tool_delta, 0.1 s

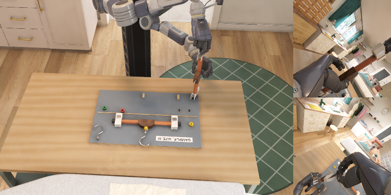R 244 921 1065, 1 100 0, 24 0 -97, 13, tips 15 31 124, 23 59 125, 5 58 125, -10 43 56, -22 42 51. L 255 1093 1091, -40 0 -91, -91 1 40, 38, tips 15 -21 124, 23 -73 125, 6 -74 126, -10 -40 66, -22 -39 60. Base. Camera 1266, 0 76 65, 100 0 0

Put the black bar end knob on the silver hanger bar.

R500500501500500500487t501519493i499491497m500492497r500500500l500500500 L500500514499500500501t500500500i500500500r500500500l500500500 B500500500
